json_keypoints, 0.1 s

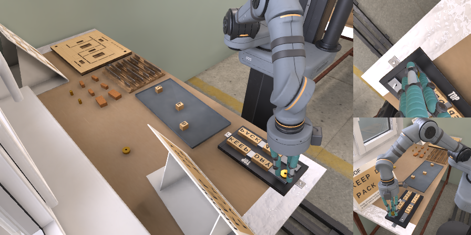R 444 330 847, -14 15 -98, 99 1 -14, 24. Base. Camera 948 442 1474, -48 -55 -69, -74 68 -3
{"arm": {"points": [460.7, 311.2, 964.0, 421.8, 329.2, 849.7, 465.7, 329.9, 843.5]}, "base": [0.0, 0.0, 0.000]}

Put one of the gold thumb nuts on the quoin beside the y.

{"arm": {"points": [456.1, 315.7, 963.8, 424.5, 330.7, 847.6, 459.4, 331.1, 843.5]}, "base": [0.0, 0.1, 0.000]}
